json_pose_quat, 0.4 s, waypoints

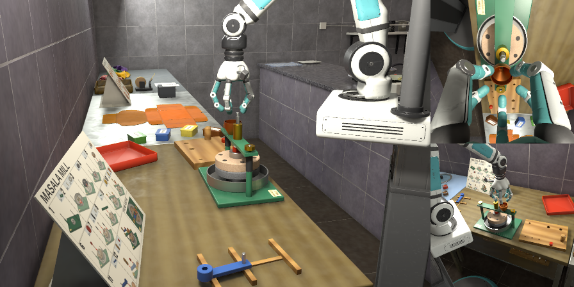R 442 98 1096, 1 1 -100, 96 -27 1, 56, tips 0 -38 145, 34 -11 145, 21 29 145, -21 29 145, -33 -11 145. Base. Camera 12 1288 1375, 37 -88 -30, -93 -38 -1
{"arm": {"position": [0.442, 0.098, 1.096], "rotation": [0.000, 0.798, 0.602, 0.006], "gripper": 0.056, "thumb": [0.000, -0.038, 0.145], "index": [0.034, -0.011, 0.145], "middle": [0.021, 0.029, 0.145], "ring": [-0.021, 0.029, 0.145], "little": [-0.033, -0.011, 0.145]}, "base": [0.000, 0.000, 0.000]}

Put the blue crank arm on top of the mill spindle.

{"arm": {"position": [0.425, 0.169, 1.130], "rotation": [-0.001, 0.801, 0.598, 0.000], "gripper": 0.061, "thumb": [0.000, -0.039, 0.146], "index": [0.037, -0.012, 0.146], "middle": [0.023, 0.031, 0.146], "ring": [-0.023, 0.031, 0.147], "little": [-0.037, -0.012, 0.147]}, "base": [0.000, 0.000, -0.001]}
